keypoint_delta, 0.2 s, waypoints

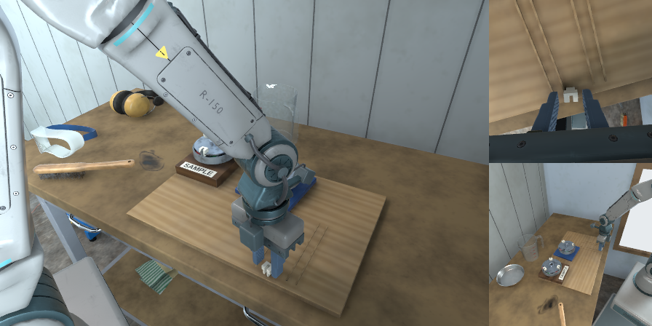R 12 471 371, 0 100 0, 72 0 -70, 31. Camera 1371, -3 57 82, 100 6 0

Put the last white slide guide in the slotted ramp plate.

R500504500501501501501501501
